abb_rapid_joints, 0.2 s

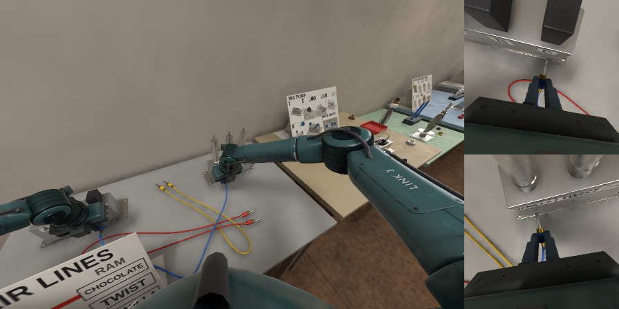R joints 84 12 -112 73 -106 52 -131, 571 -13 63, 33 13 -93, 37 -93 0, 13. L joints 92 80 -121 114 60 -56 68, 402 410 67, 27 12 -96, 37 -93 -1, 13. Torso joints 499. Base. Camera 114 -8 577, 77 -7 -63, -9 -100 0
T_ROB_R: MoveAbsJ [84.2,11.8,-111.5,72.9,-106.0,51.7,-131.1], vmax, fine, tool0;
T_ROB_R: g_MoveTo 13.2;
T_ROB_L: MoveAbsJ [91.8,79.6,-121.2,113.9,59.5,-56.0,67.9], vmax, fine, tool0;
T_ROB_L: g_MoveTo 13.0;
Set_torso [498.7];
Set_base [0.0,0.0,0.0];

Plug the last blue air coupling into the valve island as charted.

T_ROB_R: MoveAbsJ [83.9,11.3,-111.3,71.5,-105.5,51.5,-132.2], vmax, fine, tool0;
T_ROB_R: g_MoveTo 0.0;
T_ROB_L: MoveAbsJ [91.7,79.5,-121.2,113.0,60.0,-55.5,67.0], vmax, fine, tool0;
T_ROB_L: g_MoveTo 0.4;
